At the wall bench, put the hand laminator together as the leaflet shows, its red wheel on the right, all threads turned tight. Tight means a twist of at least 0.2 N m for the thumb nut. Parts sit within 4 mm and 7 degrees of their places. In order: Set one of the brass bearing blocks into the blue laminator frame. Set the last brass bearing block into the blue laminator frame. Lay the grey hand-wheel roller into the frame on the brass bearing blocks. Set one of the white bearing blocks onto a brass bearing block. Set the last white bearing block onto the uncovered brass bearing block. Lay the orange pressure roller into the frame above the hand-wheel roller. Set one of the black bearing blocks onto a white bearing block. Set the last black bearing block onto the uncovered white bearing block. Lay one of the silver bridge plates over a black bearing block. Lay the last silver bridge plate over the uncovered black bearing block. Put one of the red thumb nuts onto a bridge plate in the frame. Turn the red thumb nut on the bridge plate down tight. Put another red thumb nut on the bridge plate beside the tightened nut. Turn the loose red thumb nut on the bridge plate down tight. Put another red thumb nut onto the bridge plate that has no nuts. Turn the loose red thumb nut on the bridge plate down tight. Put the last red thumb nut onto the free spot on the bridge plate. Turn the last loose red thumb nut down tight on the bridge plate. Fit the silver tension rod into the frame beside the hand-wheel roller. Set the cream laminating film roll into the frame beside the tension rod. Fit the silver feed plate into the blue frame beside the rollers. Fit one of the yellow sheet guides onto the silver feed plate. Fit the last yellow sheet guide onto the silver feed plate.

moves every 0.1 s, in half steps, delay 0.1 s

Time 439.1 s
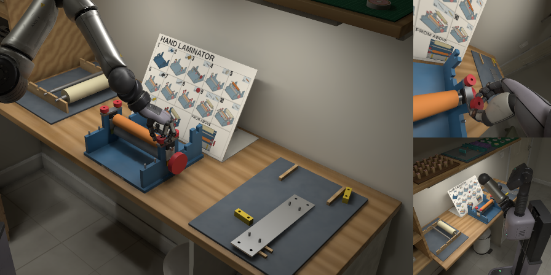C533 R471699549500600501599500486020t513523604i520556605m505555605r492536547e404607586

Rt504524491i498490497m500490495
R498498502498496500500t503519494i499492498m500492497
R500498502498486500500t501506498i500497499m500497499
R500498502500470500500t500499500i500501500m500501500
R500498502500434500500t500497500i500502500m500502500
R498498502500400500500t500497500i500504500m500504500
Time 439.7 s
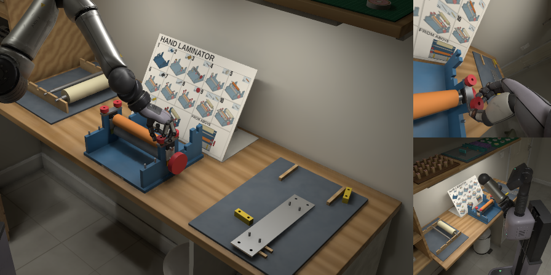C533 R471699549500600500600500491021t513522604i520556605m505555605r492536547e404608586

R498498500500372500500i500503500
R498498498500360500500i499500500
R498500496500354500500i500498500
R496500498500352500500
R496500498502352500500e571534438
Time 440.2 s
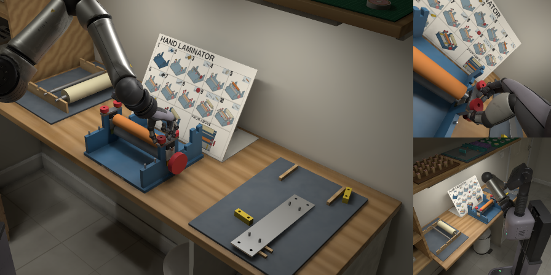C533 R472698549500600499577501564028t513519605i519559605m505559605r492536547e417611577

R496498498502352502500
R496498500502352502500
R496498498500354502500
R496500500500354500500t500499500i500501500m500501500r500499503e536540473
R496500500500354500500i500502500r500498505
